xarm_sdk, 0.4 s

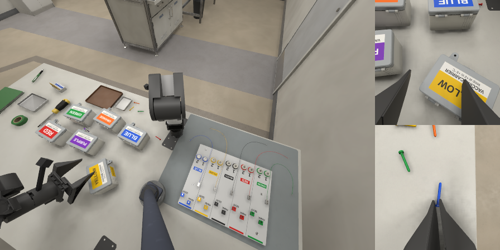R 250 -379 14, 50 14 -86, 28 -96 0, 7. L 270 37 108, -4 -70 -71, -98 18 -12, 75. Camera -130 -58 627, 22 -43 -88, -89 -46 0
right.set_servo_cartesian([250.5, -378.7, 14.1, 179.8, -31.2, 16.1])
right.set_gripper_position(76)
left.set_servo_cartesian([269.8, 37.3, 108.4, -170.8, -43.8, -106.8])
left.set_gripper_position(850)

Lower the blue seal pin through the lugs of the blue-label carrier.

right.set_servo_cartesian([255.8, -378.4, 53.6, 172.6, -32.5, 24.6])
right.set_gripper_position(0)
left.set_servo_cartesian([269.7, 37.2, 108.4, -170.8, -43.8, -106.9])
